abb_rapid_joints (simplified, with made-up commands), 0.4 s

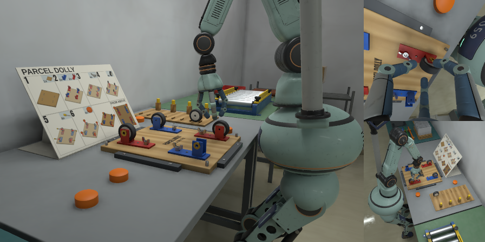R joints -23 12 140 1 32 -151, 219 118 903, -20 -1 -98, -97 13 19, 42, tips 0 -26 146, 25 14 146, -28 16 146. Torso joints 273. Base. Camera -85 1037 1114, 41 -88 -24, -90 -43 2
MoveAbsJ [-22.7,11.9,139.8,1.3,31.7,-150.8], v10, fine, tool0;
g_MoveTo 42.4;
Set_thumb [0.0,-26.2,146.0];
Set_index [25.3,14.3,146.4];
Set_middle [-28.1,16.0,146.0];
Set_torso [272.9];
Set_base [0.0,0.0,0.0];

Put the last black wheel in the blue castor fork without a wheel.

MoveAbsJ [-14.5,9.6,138.9,-0.6,32.6,-123.8], v150, fine, tool0;
g_MoveTo 41.3;
Set_thumb [0.0,-28.6,146.8];
Set_index [25.0,14.2,146.9];
Set_middle [-24.7,14.6,146.8];
Set_base [0.2,0.1,0.0];
